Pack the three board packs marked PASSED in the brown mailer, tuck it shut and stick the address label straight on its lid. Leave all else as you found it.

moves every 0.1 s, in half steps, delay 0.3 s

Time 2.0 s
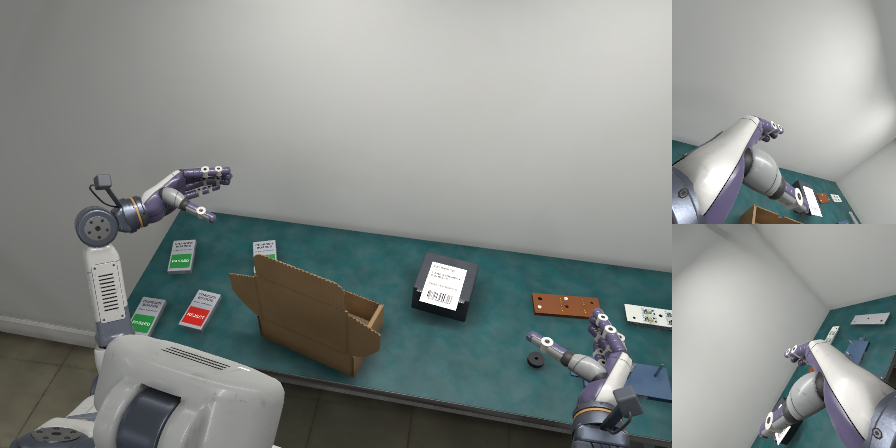C544 R581677380462509592592510537096t515488623i521606624m504606625r487607622l472604602e569743285 L440677460599513490489509401096t515512623i521394624m504394625r487393622l472396602e395740390

hold
R500496500 L500496500
R500484500e500484500 L500484500e500484500
R500468500e498468499 L500468500e500468500
R500454500e500454500 L500452500e500454500
R501444498e507446503 L498444499e498448504
R500444500e509446504 L500444500e498448504
R500450500e504450502 L500450500e499452502
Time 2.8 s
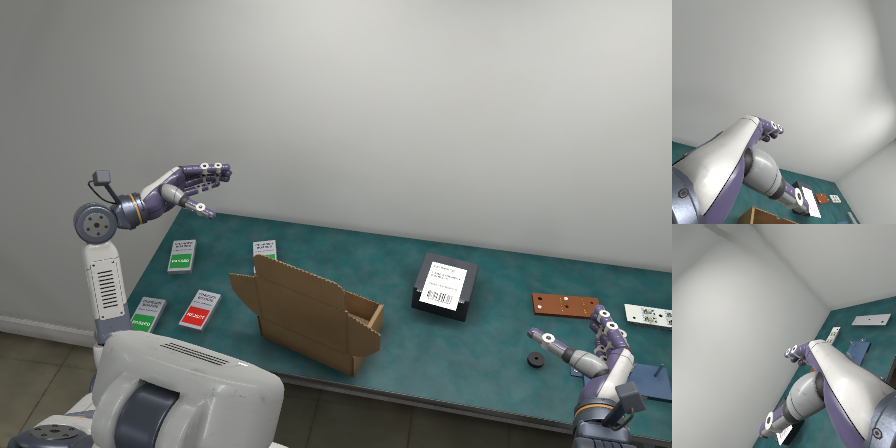C544 R581673380462509592592510537096t515488623i521606624m504606625r487607622l472604602e570738285 L440673460599513490489509401096t515512623i521394624m504394625r487393622l472396602e395735390

R500452500e502452501 L500452500e502454501
R500454500e500454500 L500454500e500454500
R500454500e500454500 L500454500e500454500
R500456500e498456499 L500456500e501456498
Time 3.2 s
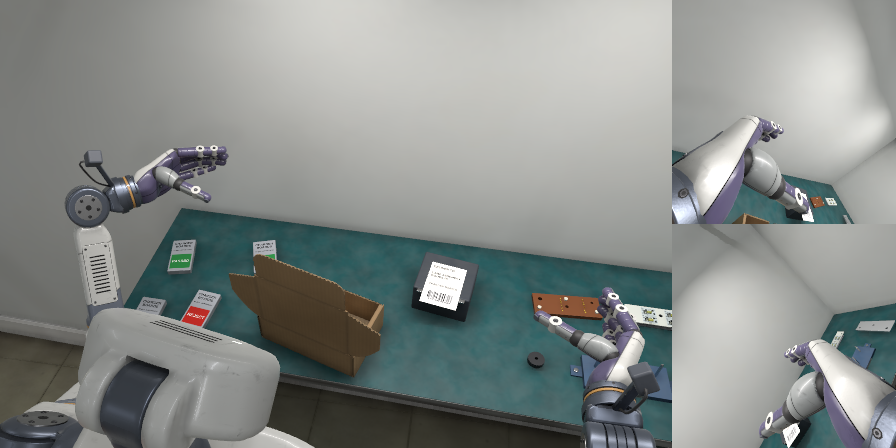C544 R581662380462509592592510537096t515488623i521606624m504606625r487607622l472604602e571728286 L440663460599513490489509401096t515512623i521394624m504394625r487393622l472396602e395725391

R500454500e500454500 L500454500e500454500
R500458500e496456498 L500458500e501456498
R500466500e489462495 L500466500e501460494
R500480500e486478496 L500482500e501476492
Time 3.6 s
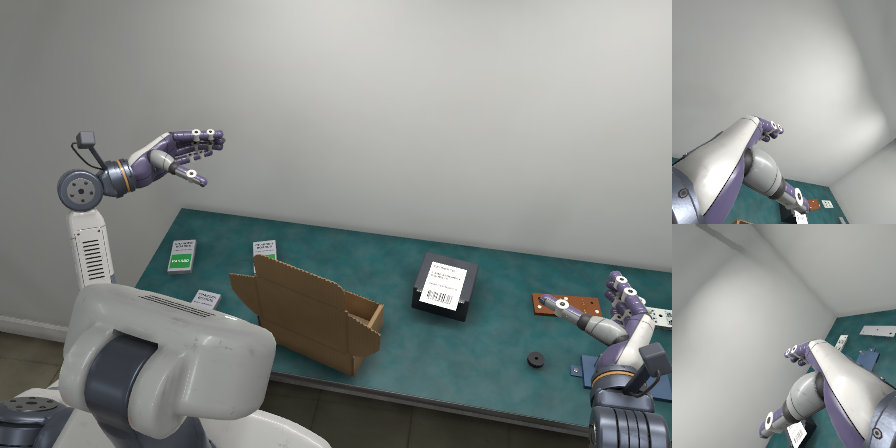C544 R581653380462509592592510537096t515488623i521606624m504606625r487607622l472604602e571719286 L440653460599513490489509401096t515512623i521394624m504394625r487393622l472396602e395716391

hold
R500500500
hold
hold
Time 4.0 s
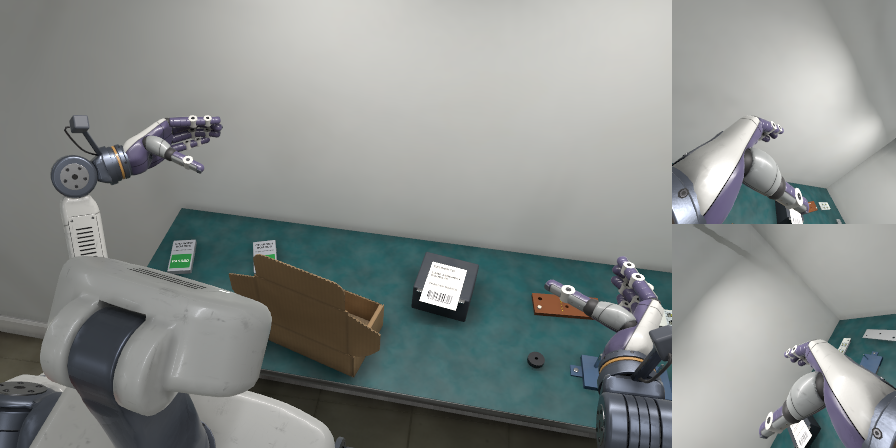C544 R581647380462509592592510537096t515488623i521606624m504606625r487607622l472604602e569713285 L440648459599513490489509401096t515512623i521394624m504394625r487393622l472396602e395711390

hold
hold
Li499500500m500510500r500504501
Li497500500m500534493r500524499l501512505
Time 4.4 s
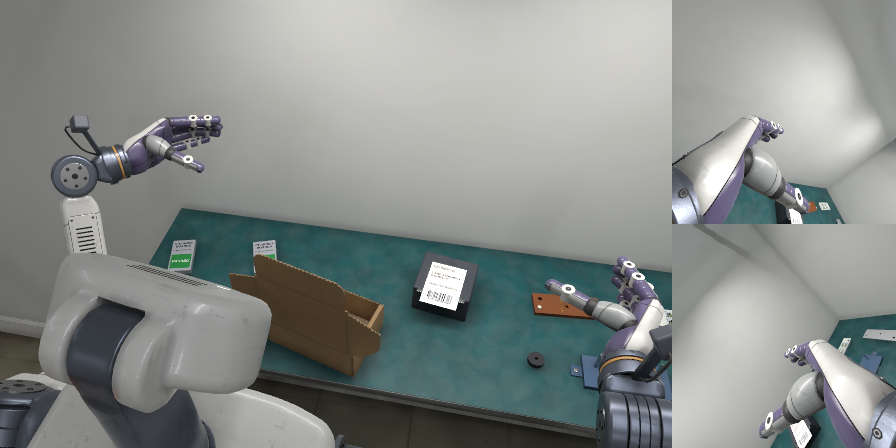C544 R581648380462509592592510537096t515488623i521606624m504606625r487607622l472604602e569714285 L440648460599513490489509401096t515512623i521394624m504394625r487393622l472396602e395711390

Li495500500m501555471r501558481l504543504
Li495500500m502549457r502560455l507563481
Lm502527461r503539450l506550456
Lm501508479l503522458
Lm500502493r501501489l500501477
